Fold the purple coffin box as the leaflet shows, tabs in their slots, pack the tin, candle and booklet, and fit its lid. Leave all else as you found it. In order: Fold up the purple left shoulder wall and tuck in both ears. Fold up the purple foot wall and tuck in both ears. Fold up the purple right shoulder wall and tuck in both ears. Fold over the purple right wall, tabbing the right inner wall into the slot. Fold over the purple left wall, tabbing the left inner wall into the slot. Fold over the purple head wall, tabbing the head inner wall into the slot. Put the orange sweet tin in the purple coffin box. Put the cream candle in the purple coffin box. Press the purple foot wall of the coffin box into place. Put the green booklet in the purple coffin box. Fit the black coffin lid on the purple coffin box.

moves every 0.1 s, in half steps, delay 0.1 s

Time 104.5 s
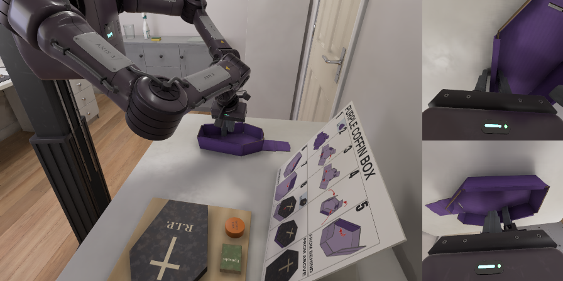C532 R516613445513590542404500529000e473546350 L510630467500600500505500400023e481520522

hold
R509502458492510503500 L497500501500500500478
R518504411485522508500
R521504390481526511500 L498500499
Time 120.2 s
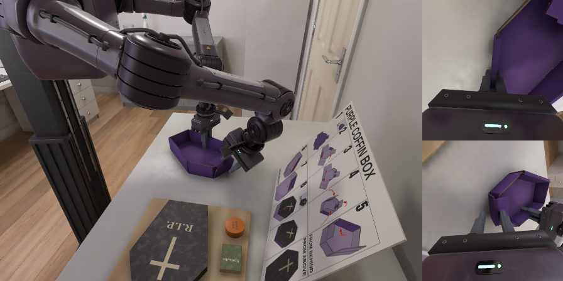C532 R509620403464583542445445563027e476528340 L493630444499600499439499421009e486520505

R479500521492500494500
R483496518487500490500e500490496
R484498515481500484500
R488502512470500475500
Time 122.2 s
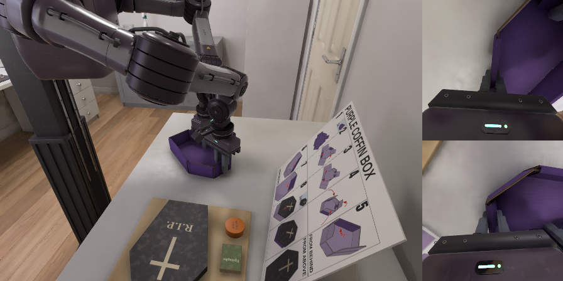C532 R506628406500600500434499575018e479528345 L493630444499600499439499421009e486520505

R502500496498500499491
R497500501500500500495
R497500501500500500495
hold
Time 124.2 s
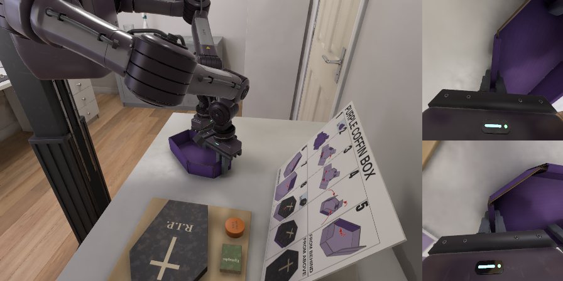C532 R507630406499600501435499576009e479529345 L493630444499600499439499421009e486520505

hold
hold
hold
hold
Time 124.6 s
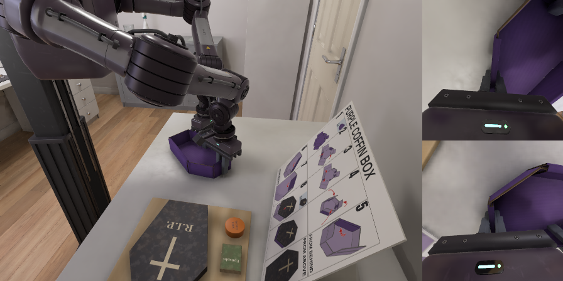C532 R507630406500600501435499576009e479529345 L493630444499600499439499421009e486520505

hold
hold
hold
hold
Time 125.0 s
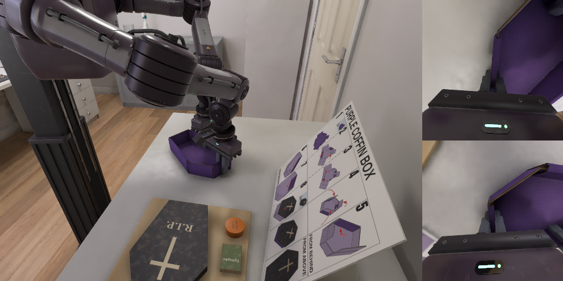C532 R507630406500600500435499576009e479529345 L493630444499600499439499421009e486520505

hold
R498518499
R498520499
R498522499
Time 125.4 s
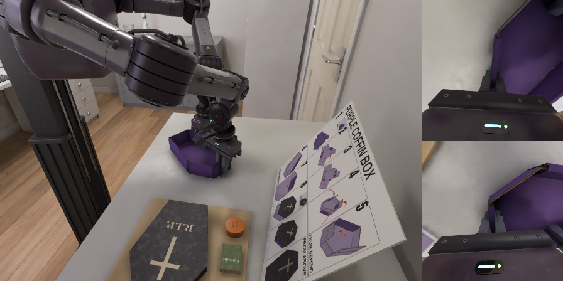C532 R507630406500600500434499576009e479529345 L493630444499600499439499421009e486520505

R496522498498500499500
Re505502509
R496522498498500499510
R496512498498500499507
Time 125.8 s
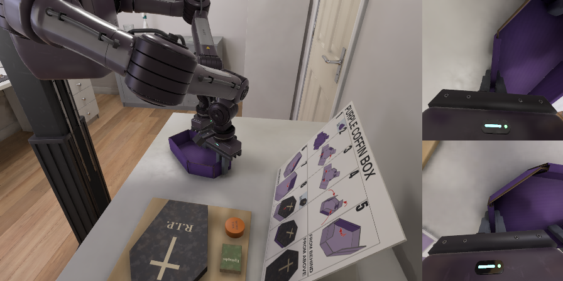C532 R507630406500600500434500576009e479528346 L493630444499600499439499421009e486520505

R496504498500500500511
R496502500
R498500499
hold
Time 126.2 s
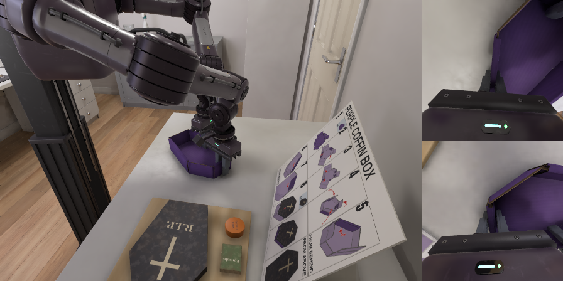C532 R506630406500600500434499576016e479528345 L493630444499600499439499421009e486520506

hold
hold
hold
R498476499 L501504503502498496513
R498452499498500499503 L502500501
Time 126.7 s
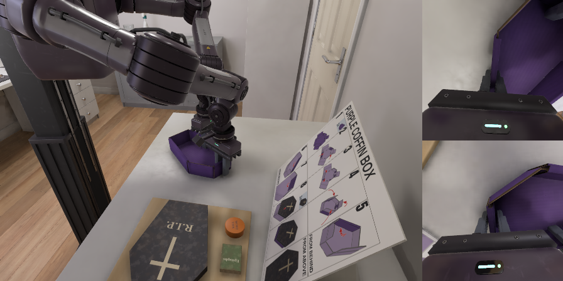C532 R506628406500600500434500576020e479527345 L493630444499600499439499421009e486520506

R500440500498500499503
R499442497500496500540 L501498503
R501454478500484500540 L499484502
R503470453500468500540 L499468502
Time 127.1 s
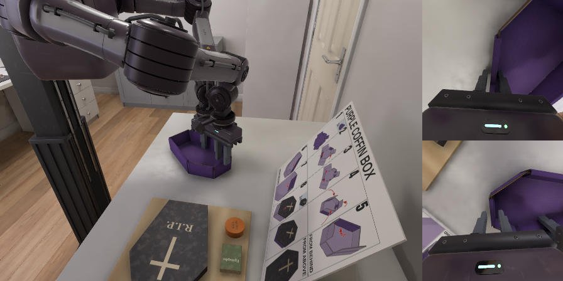C532 R507617405500600500432500573033e479523342 L494630444500600500440500420022e486520505

R505486420499448502532 L499452502
R510498399500434500500e461474442 L500442500500500500540
R510502390500428500500e455474441 L512442508502500501540
R510502385500424500500e454476447 L526450519502500501540
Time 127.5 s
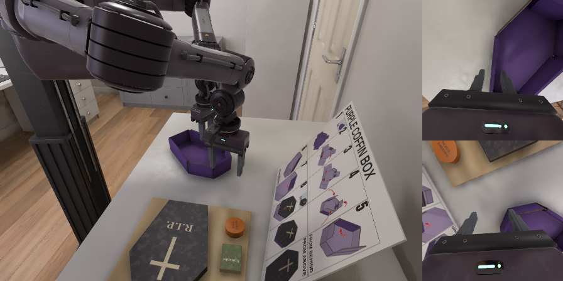C532 R509615383500600500405500533072e469516328 L495617445500600500440500420050e486512509

R512502386500424500500e455480454 L553464538500500500540
R510502390498424499500e453480458 L578476559500500500540
R508502398498430499500 L590482567499500502540
R509504411500440500500 L590484567500500500540
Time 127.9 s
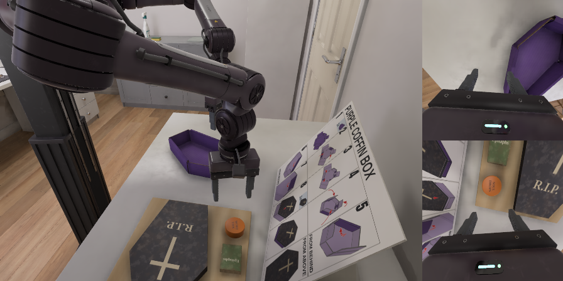C532 R511616358500600500403500477072e459512318 L511611455499600500440500420080e484507515

R505512438500458500500 L585484563500500500530e498484508
R502520468500476500500 L576484554e501488498
R498514486498490499500 L557488543e503492495
L536494531
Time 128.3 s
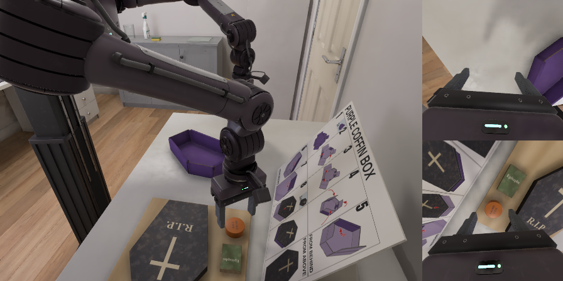C532 R512619348500600500410500456072e456512316 L528608467499600500440499420110e484504516

R498498504 L519496516
R496500503500500500500
L497498501
hold
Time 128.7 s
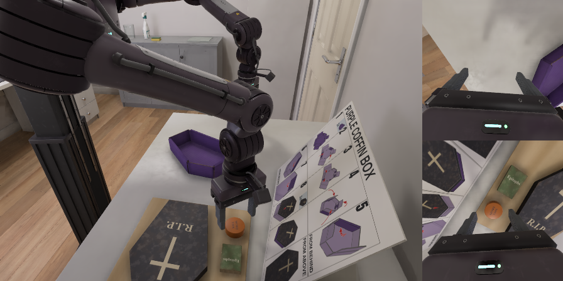C532 R512619348500600500410500456072e456512316 L531608468499600500440500420110e484504516

hold
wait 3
R496496503 L495498502
hold
hold
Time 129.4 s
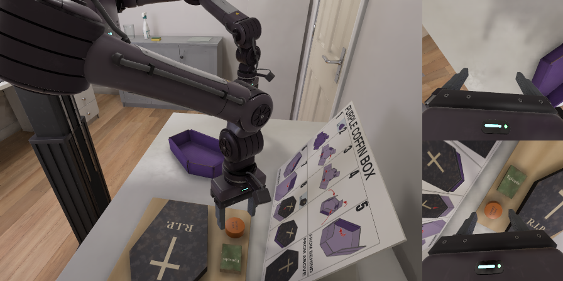C532 R512619349500600500410500456072e456512316 L530607468499600500440500420110e484504516

hold
R495518506
R491536509
R493538506
R496528503500500500492
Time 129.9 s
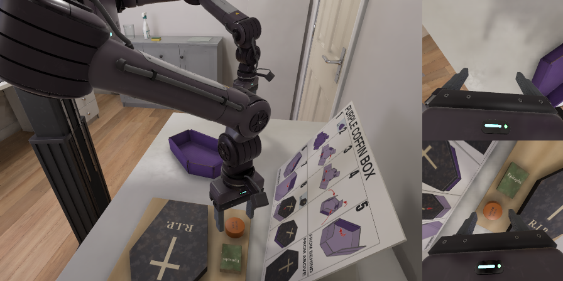C532 R511624350500600500410500456072e458514318 L530607468499600500440500420110e484504516

R497518501 L496500503
R497510501
hold
hold
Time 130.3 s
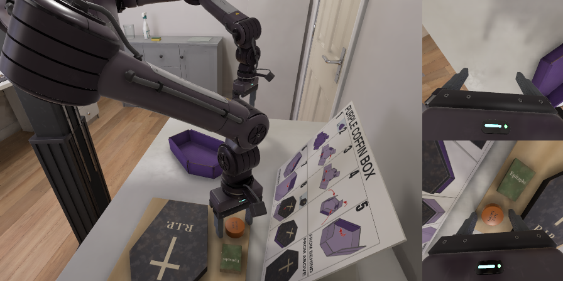C532 R511628349500600500410500456065e458515318 L530608468499600500440500420110e484504516

R499498502501500498492
hold
R497498501498500499492
hold
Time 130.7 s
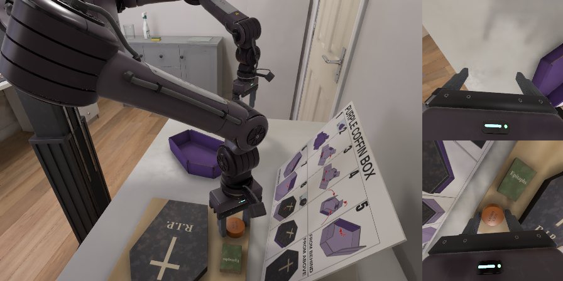C532 R511628349500600500410501456049e458515318 L530608469499600500440500420110e484504516

R498498504500500500492
hold
R497498501
R497492501
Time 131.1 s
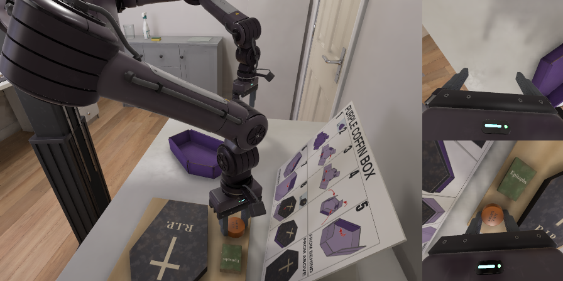C532 R511628350500600500410500456046e458515318 L530608469499600500440500420110e484504516

R497466501500500500492
R497438507500498500500
R489434537500496500500
R484444572500492500500
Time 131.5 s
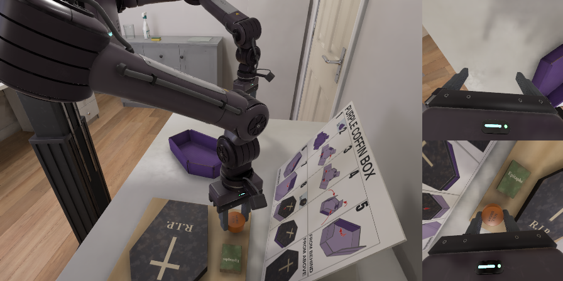C532 R511619351501600500410501455046e456512316 L530608468499600500440500420110e484504516

R480468599499488502500e542488529
R479490614499486502500
R477498619500486500500
R475500619500488500500
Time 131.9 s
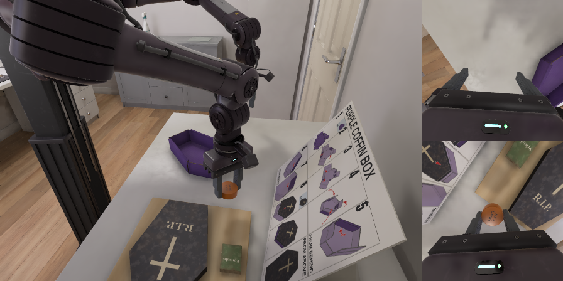C532 R507614373500600500415500447046e466511324 L530608469499600500440500420110e484504516

R473500618500488500500
R474498616500486500500e560510575
R475498610500486500500e554506577
R478498598500488500500
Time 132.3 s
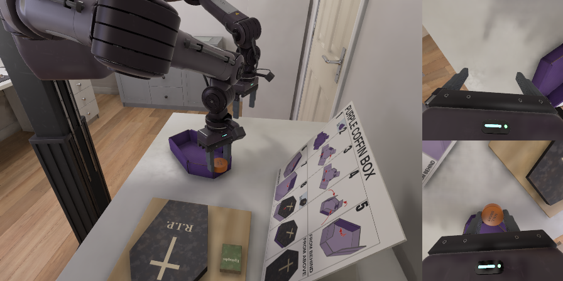C532 R502614399500600500421500439046e479514339 L530607469499600500440500420110e484504516

R484498576502492501500
R489498550503494499500
R493500525
hold
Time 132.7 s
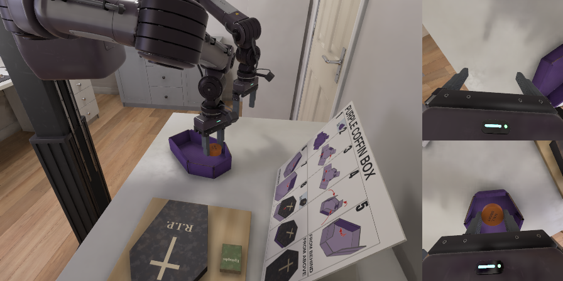C532 R499614414500600500425500434046e483516348 L530608469499600500440500420110e484504516

R498498499500500500500
hold
hold
hold
hold
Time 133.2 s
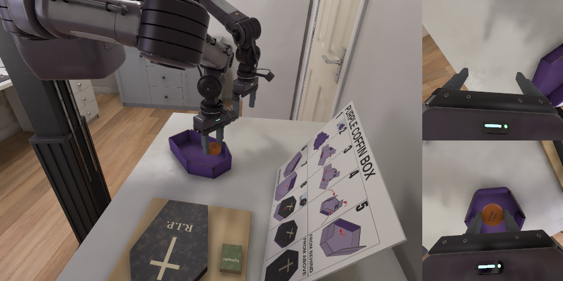C532 R499614414500600500425500434046e484516348 L530608469499600500440500420110e484504516

hold
R499500497
hold
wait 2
R498516495
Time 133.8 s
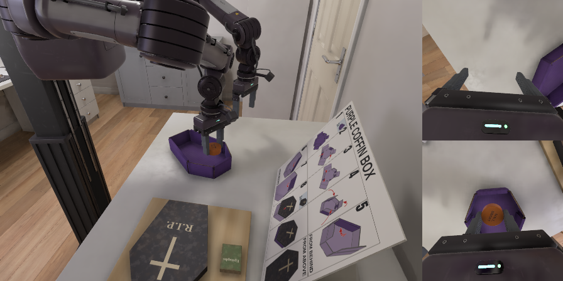C532 R499614414500600500425500434046e483516348 L530608469499600500440500420110e484504516

R500534491500502500500
R501546494
R498552499
R497546501
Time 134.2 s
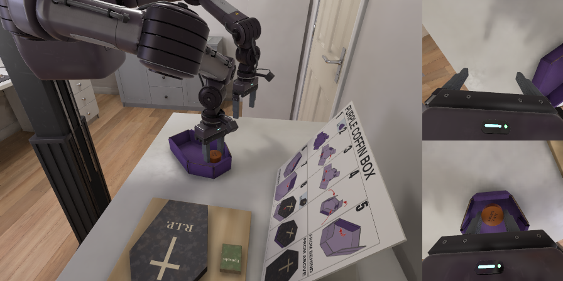C532 R499623413500600500424500435046e483519349 L530608469499600500440500420110e484504516

R497532501
R498518499
R498510499498500499516
R498504499
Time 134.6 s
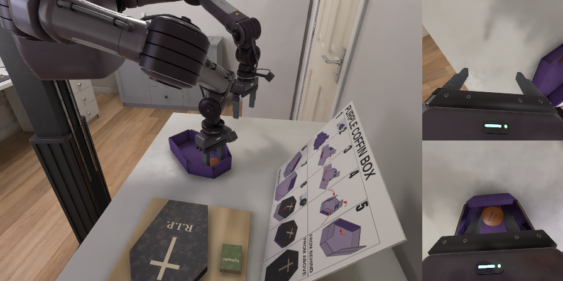C532 R499630413500600500424500435046e483524351 L530608469499600500440500420110e484504516

R497500501500500500500
hold
hold
hold
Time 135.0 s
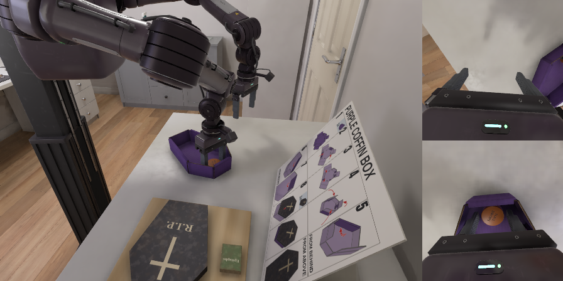C532 R499630413500600500424500435062e483524351 L530608469499600500440500420110e484504516

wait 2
R498478499
R498456499e503470493
R498440499
R497438492
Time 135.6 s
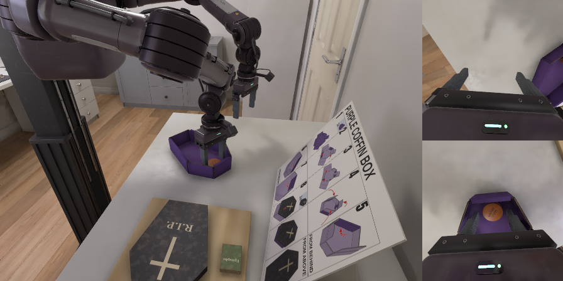C532 R499622413500600500424500435062e483519349 L530608469499600500440500420110e484504516

R498452462
R500472425
R502488393
R502498375
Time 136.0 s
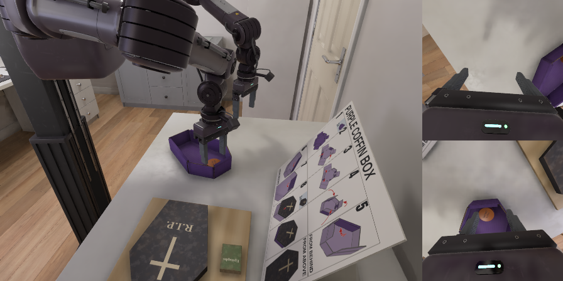C532 R500614402500600500424500435062e479515340 L530608469499600500440500420110e484504516

R502500370e429484416
R501500372e427482426
R503500373e429486440
R503500373
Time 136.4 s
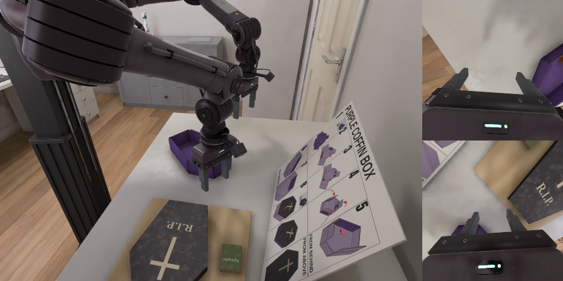C532 R500615372500600500424500435062e463511321 L530607468499600500440500420110e484504516

R503500373
R501500372
R501500372
R503500373
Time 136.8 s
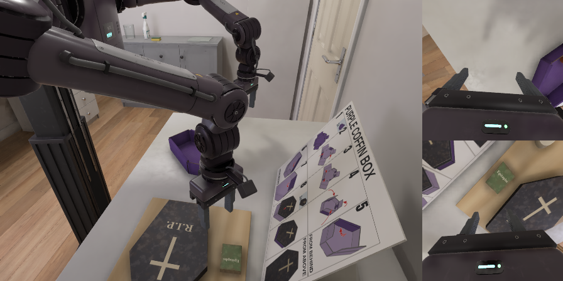C532 R501615340500600500424500435062e443510310 L530607468499600500440500420110e484504516

R503500373
R502500375
R502500379
R502502393e504494502
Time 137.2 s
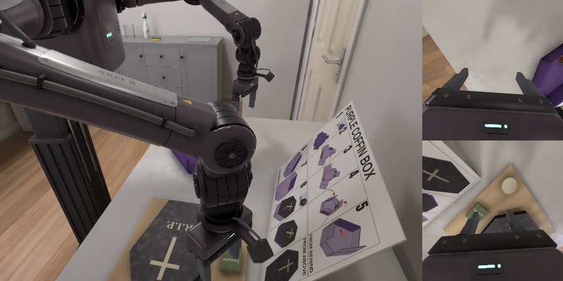C532 R501616311500600500424500435062e436510307 L530608468499600500440500420110e484504516

R500510425
R502516459
R496514485
R498502499
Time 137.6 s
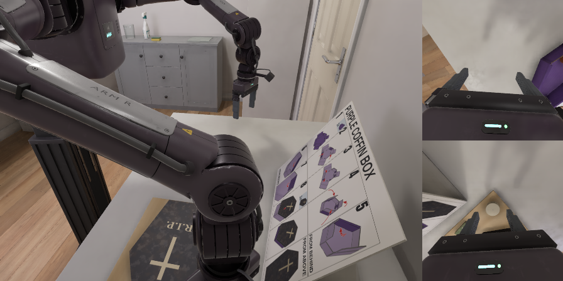C532 R502619300500600500424500435062e438510308 L530608468499600500440500420110e484504516

hold
hold
R497498501
hold
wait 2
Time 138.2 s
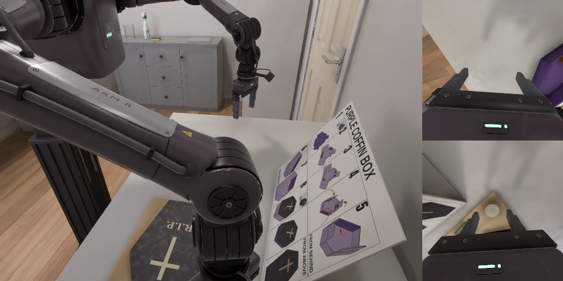C532 R501619300500600500424500435062e438510308 L530608469499600500440500420110e484504516

R498496504
R497496505
hold
hold
hold
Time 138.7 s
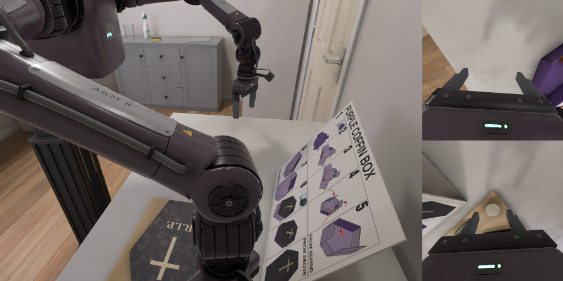C532 R501619300500600500424500435062e438510308 L530608469499600500440500420110e484504516

R497518505
R496536509
R497536507
R496526503500500500492
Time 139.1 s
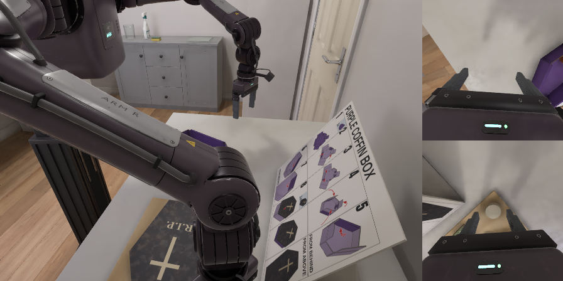C532 R501625301500600500424500435062e440512309 L530608469499600500440500420110e484504516

R496518503
R497508501
R497502501499500497492
R499498502499500497492
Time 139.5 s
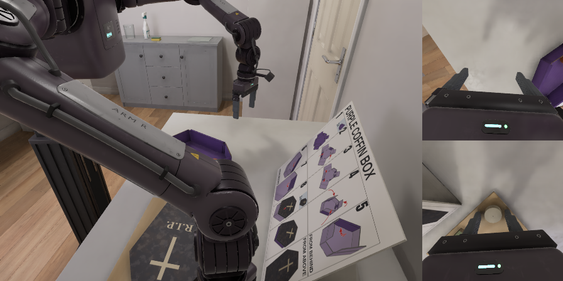C532 R501628301500600500424500435051e441513309 L530608468499600500440500420110e484504516

R499498502500500500492
R499498502500500500492
R497498501500500500492
R497496501500500500492
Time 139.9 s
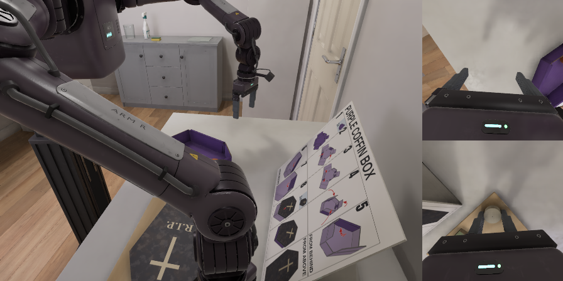C532 R501628301500600500424500435037e441513309 L530608469499600500440500420110e484504516

hold
R496492503
R496464503500500500492
R498434510
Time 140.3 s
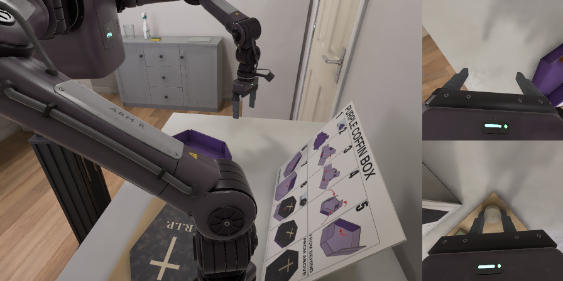C532 R501625301500600500424500435036e440512309 L530608468499600500440500420110e484504516

R490432544
R482446580
R478470607
R477492619
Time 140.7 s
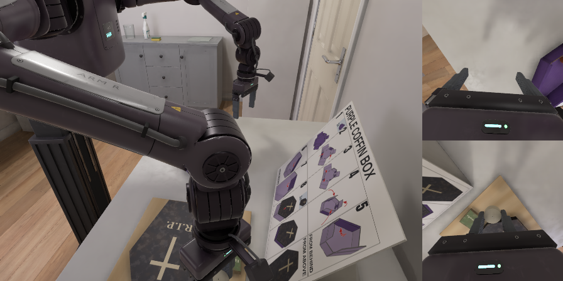C532 R498614316501600500424500435036e433509306 L530607469499600500440500420110e484504516

R477500624
R477500624e536498508
R477498624e550498517
R477496624e559498521
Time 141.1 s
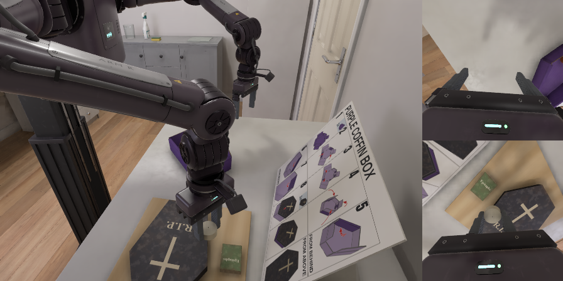C532 R495614340500600500424500435036e436509307 L530608469499600500440500420110e484504516

R474498625
R475498623
R475500623
R477498624
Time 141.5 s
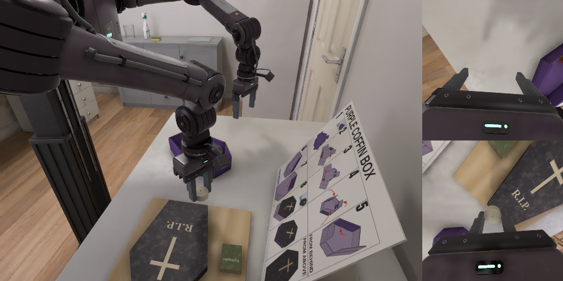C532 R489614371500600500424500435036e455511315 L530607469499600500440500420110e484504516

R475498623e590512571
R475500623e590512585
R477498624e583516590
R475498623e576518602
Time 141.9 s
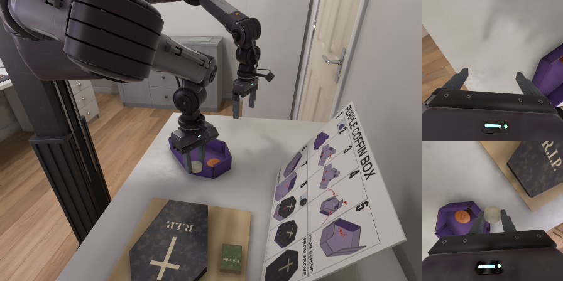C532 R485614399500600500424500435036e474514333 L530608469499600500440500420110e484504516

R475498623
R478498622
R477498615e545500621
R478498602e533488613
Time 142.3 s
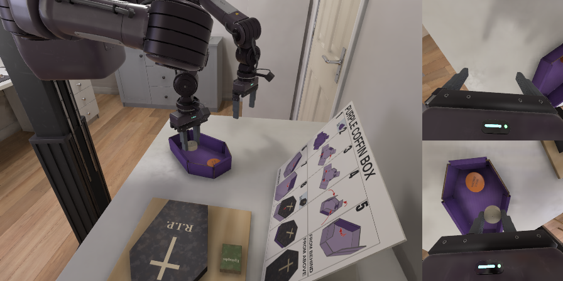C532 R480614426500600500424500435036e487517359 L530608469499600500440500420110e484504516

R484498581
R487500556
R493500525
R497498505
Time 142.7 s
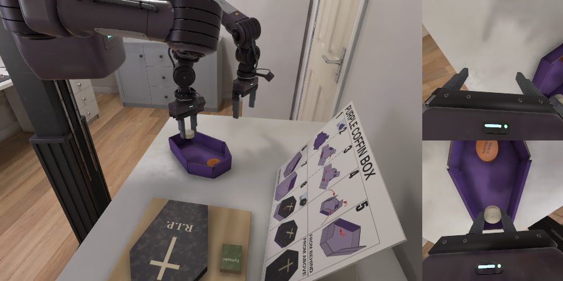C532 R478614439500600500424500435036e490517372 L530608469499600500440500420110e484504516

hold
hold
hold
hold
L498498499
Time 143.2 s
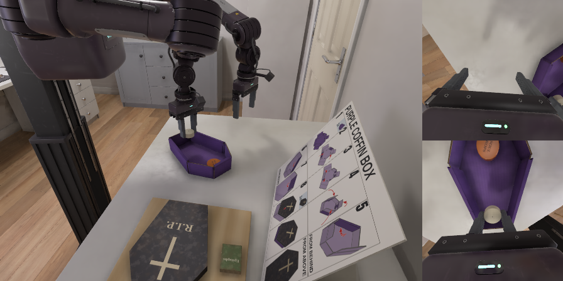C532 R478614439500600500424500435036e490517372 L530608469499600500440500420110e484504516

R497500496
R498500495
R498500495
hold
hold
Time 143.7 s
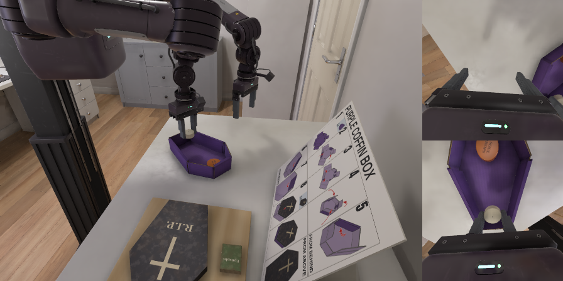C532 R478614438500600500424500435036e490517372 L530608469499600500440500420110e484504516

R498516499
R498536499
R498548499
R498552499
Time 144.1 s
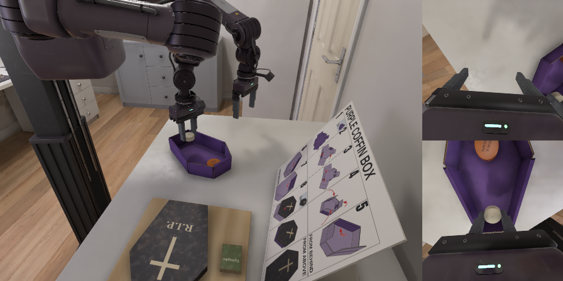C532 R478620438500600500424500435036e489521373 L530608469499600500440500420110e484504516

R498544499
R498532499
R498520499
R498510499500500500515
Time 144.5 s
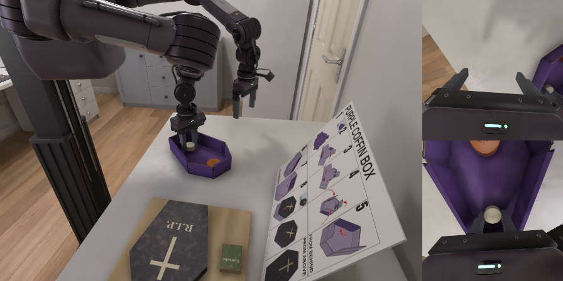C532 R478629438500600500424500435036e488526374 L530608469499600500440500420110e484504516

R498504499
hold
hold
hold
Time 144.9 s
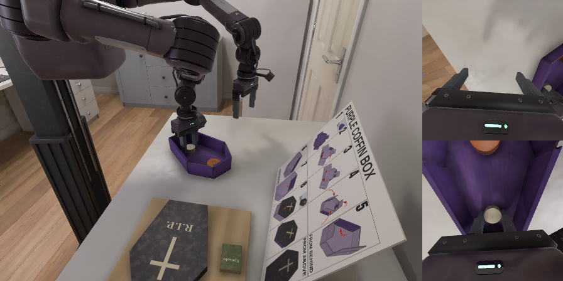C532 R478630438500600500424500435037e488526374 L530608469499600500440500420110e484504516

hold
hold
hold
R498478499
R496454498
